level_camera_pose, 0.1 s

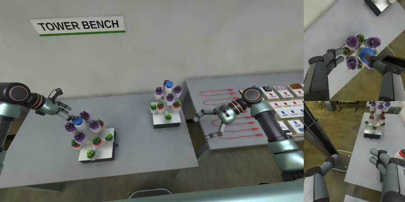R 231 555 279, -77 57 -29, -35 0 94, 75, tips 0 -47 146, 12 46 146, -12 46 147. L -391 534 341, 25 93 26, 76 -2 -65, 50, tips 0 34 144, 12 -33 147, -12 -34 146. Base. Head -5 52. Camera 1635, 0 79 62, 100 0 0
R558639320423557471465500594075t500500500i500500500m500500500 L402633335525593526576498435050t500500500i500500500m500500500 B500500500 E500500

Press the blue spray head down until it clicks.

R557639320423557471465500594076i500501500 L402637335522594527577500436053t500502502
